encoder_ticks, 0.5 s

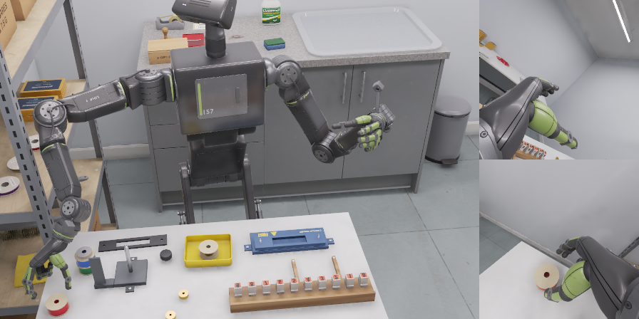R joints 93 72 -124 89 -146 52 -35, 529 -553 907, 51 6 -86, 11 -99 0, 74, tips 15 2 124, 24 91 126, 6 91 125, -9 40 66, -21 39 59. L joints 12 25 36 118 99 -63 39, 433 292 1227, 24 -97 9, -92 -26 -29, 96, tips 15 12 123, 21 -106 124, 4 -106 125, -13 -107 122, -28 -104 102. Torso joints 468. Base. Camera 1606 -220 2023, -80 14 -58, 19 98 -3
3107,2862,634,3062,392,2644,1652,74,15,2,124,24,91,126,6,91,125,-9,40,66,-21,39,59,2179,2328,2452,3391,3180,1333,2495,96,15,12,123,21,-106,124,4,-106,125,-13,-107,122,-28,-104,102,468,0,0,2048

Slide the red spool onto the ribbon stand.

3097,2848,635,3049,391,2642,1663,74,15,2,124,24,92,126,6,91,125,-9,40,66,-21,39,59,2179,2328,2453,3391,3181,1333,2495,96,15,12,123,21,-106,124,4,-106,125,-13,-107,122,-28,-104,102,468,0,0,2048
